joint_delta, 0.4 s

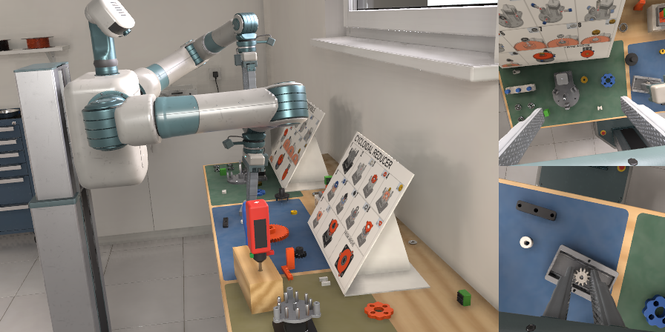R joints 93 6 -107 109 94 -72 -82, 436 66 25, -11 -1 -99, -5 100 0, 26. L joints 111 59 -83 117 112 -106 63, 484 321 311, 0 -1 -100, 1 -100 1, 128. Torso joints 636. Base. Camera 266 -1530 606, 10 96 -28, 99 -13 -6

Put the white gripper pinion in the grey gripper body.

R495499496499493503502492 B500500500
